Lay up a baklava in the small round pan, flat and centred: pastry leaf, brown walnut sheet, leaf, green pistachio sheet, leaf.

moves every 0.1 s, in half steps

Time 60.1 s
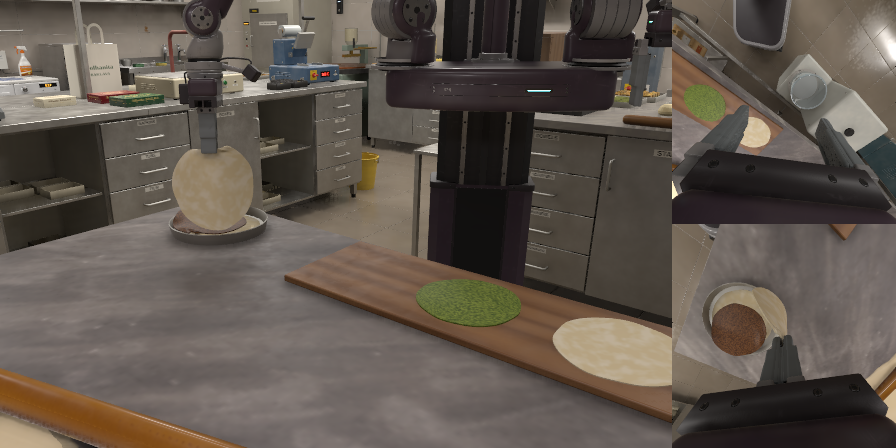C519 R441560516501600493509493401002e480447536 L625533472500600501599500484094e626422515

hold
hold
hold
hold
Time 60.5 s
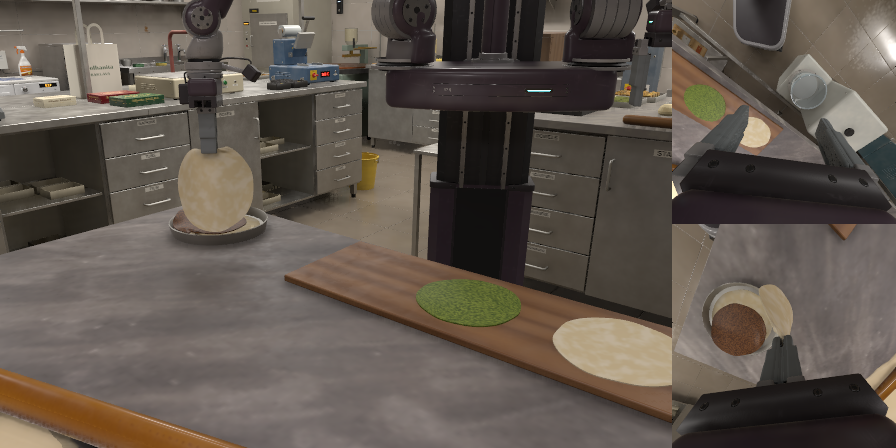C519 R440560516501600493509493401002e480447536 L625533472500600501599500484094e626422515

hold
hold
hold
hold
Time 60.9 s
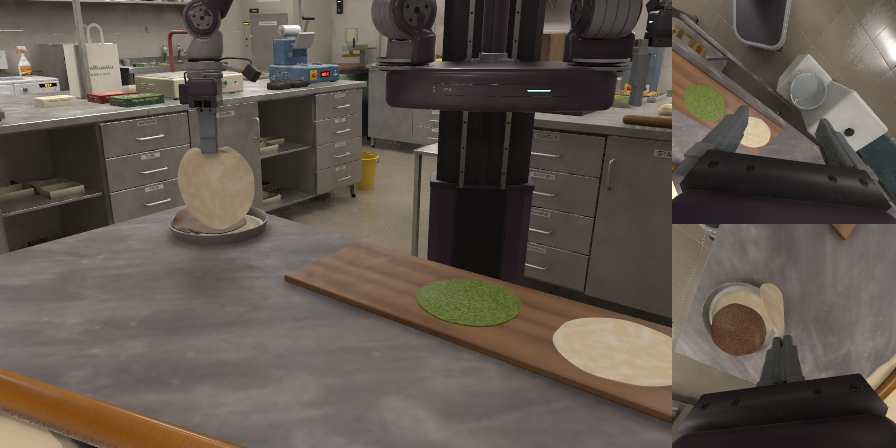C519 R440560516501600493509493401002e480447536 L625533472500600501599500484094e626422515

hold
hold
hold
hold
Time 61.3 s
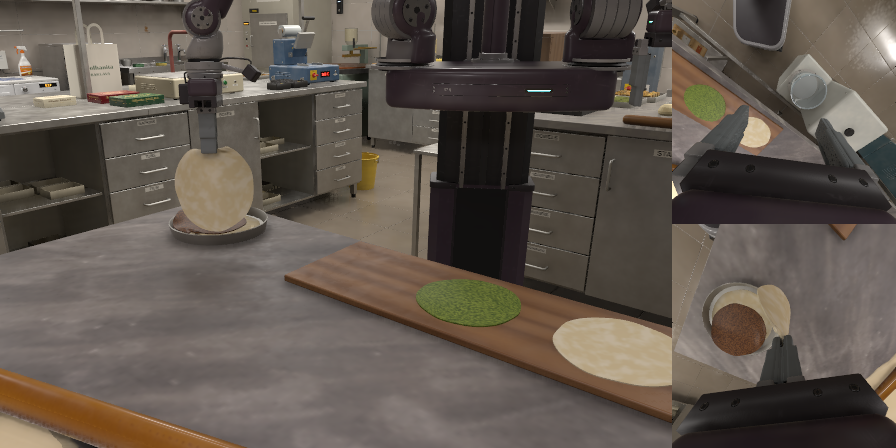C519 R440560516501600493509493401002e480447536 L625533472500600501599500484094e626422515

hold
hold
hold
hold
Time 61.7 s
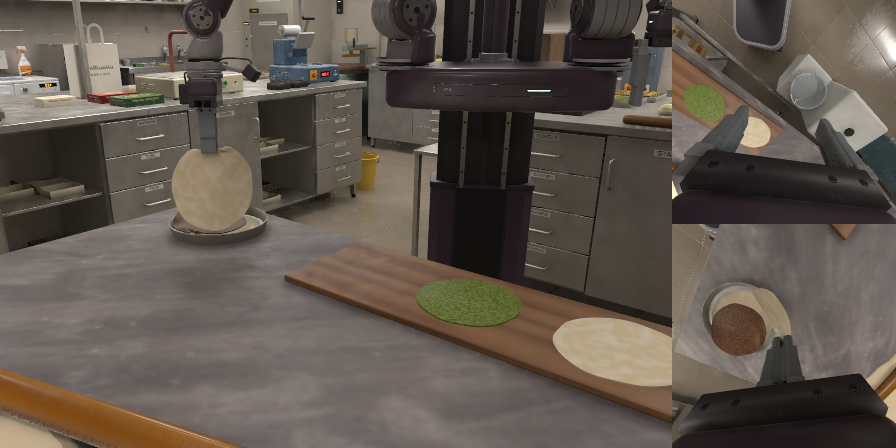C519 R440560516501600493509493401002e480447536 L625533472500600501599500484094e626422515

hold
hold
hold
hold
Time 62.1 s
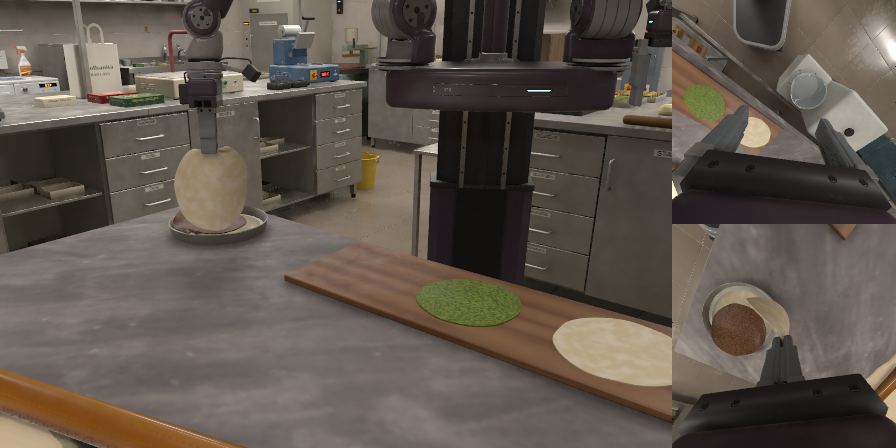C519 R440560516501600493509493401002e480447536 L625533472500600501599500484094e626422515

hold
hold
hold
hold
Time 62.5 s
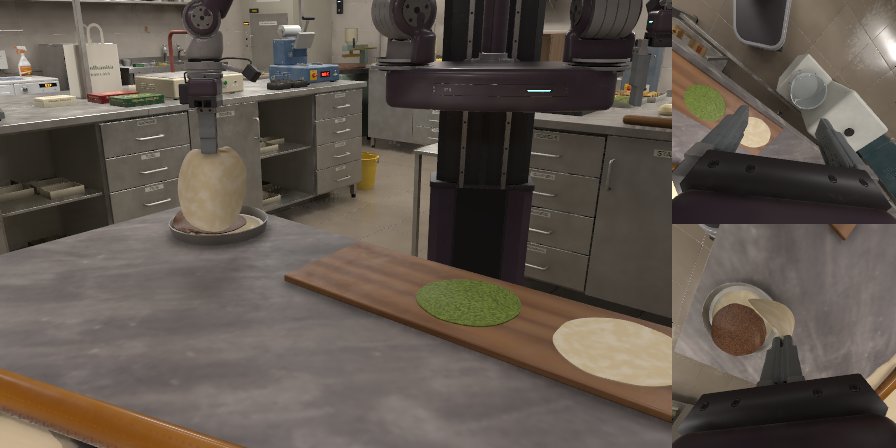C519 R440560516501600493509493401002e480447536 L625533472500600501599500484094e626422515

hold
hold
hold
hold
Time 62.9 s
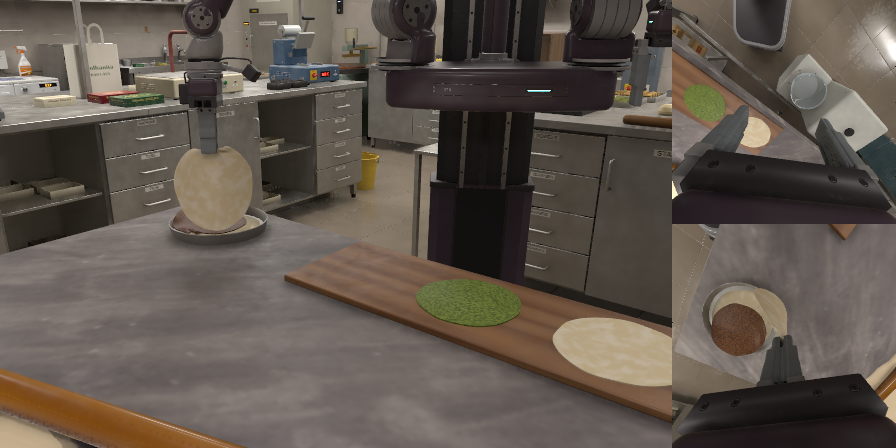C519 R440560516501600493509493401002e480447536 L625533472500600501599500484094e626422515

hold
hold
hold
hold
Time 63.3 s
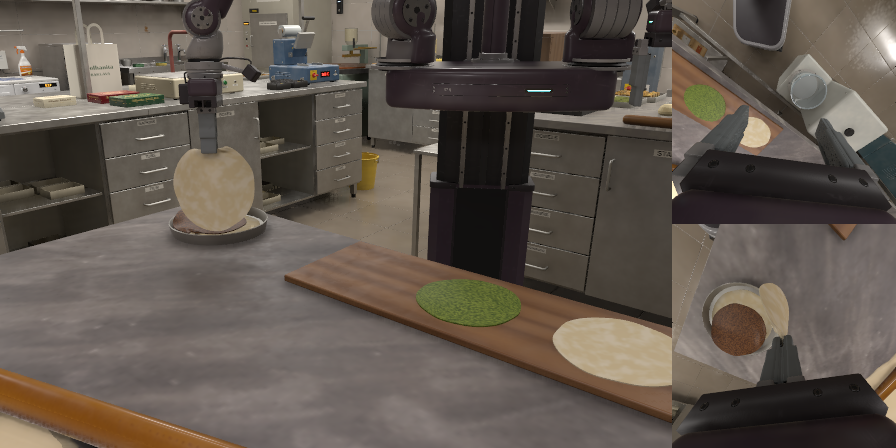C519 R440560516501600493509493401002e480447536 L625533472500600501599500484094e626422515

hold
hold
hold
hold
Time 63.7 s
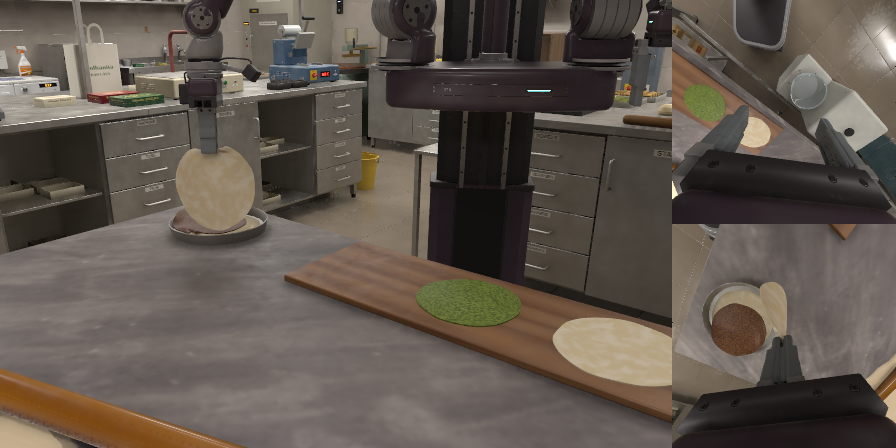C519 R440560516501600493509493401002e480447536 L625533472500600501599500484094e626422515

hold
hold
hold
hold
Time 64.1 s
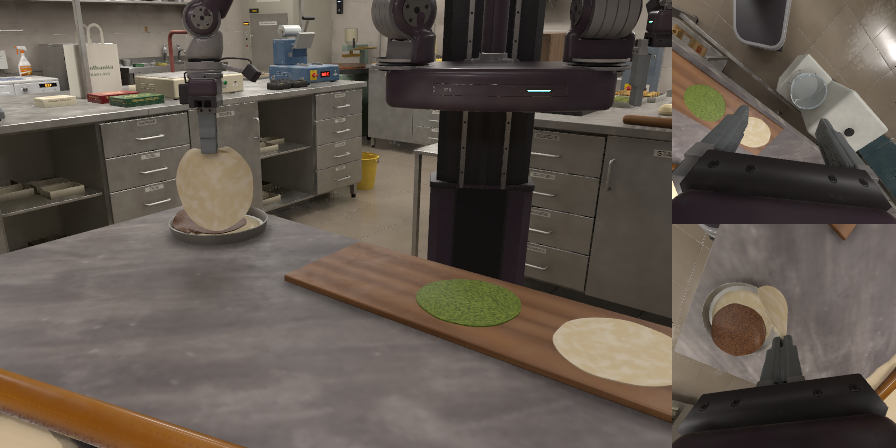C519 R440560516501600493509493401002e480447536 L625533472500600501599500484094e626422515

hold
hold
hold
hold
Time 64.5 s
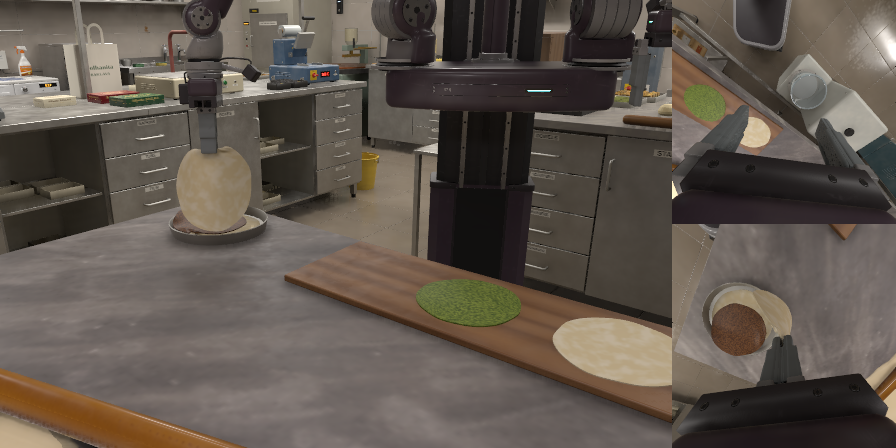C519 R440560516501600493509493401002e480447536 L625533472500600501599500484094e626422515

hold
hold
hold
hold
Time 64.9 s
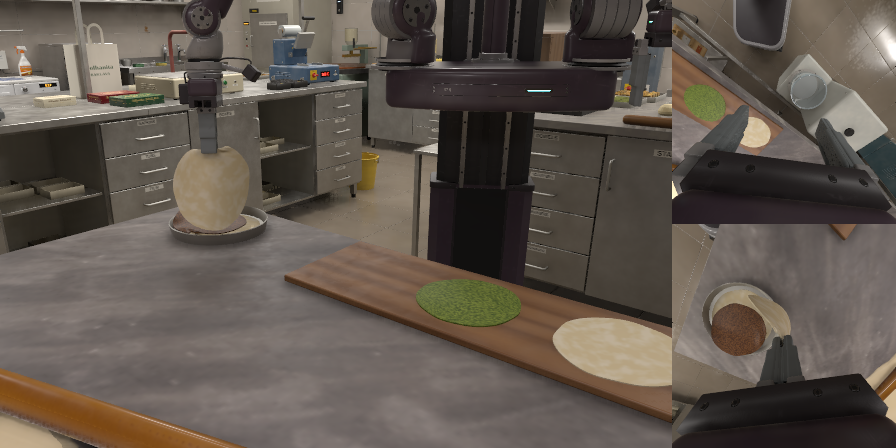C519 R440560516501600493509493401002e480447536 L625533472500600501599500484094e626422515

hold
hold
hold
hold
